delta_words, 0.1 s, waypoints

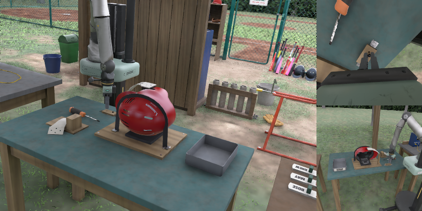R -232 613 1495, 0 100 0, -16 0 99, 8. Base. Camera 656, 3 37 93, 100 -8 0

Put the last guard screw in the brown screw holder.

R right 1 down 18 near 1 ccw 1 close 8 B500499500
